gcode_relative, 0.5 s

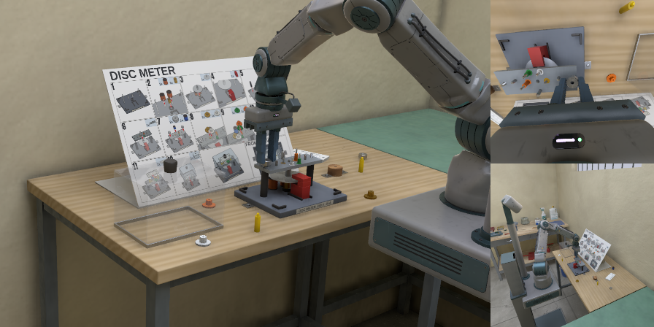R 488 229 114, 0 0 -100, -1 100 0, 23. Base. Camera -737 1322 631, 73 -61 -31, -63 -78 5

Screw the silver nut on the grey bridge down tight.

G91 G1 X-1.8 Y-0.3 Z-1.9 A-0.1 B0.2 C-0.4 S15.4
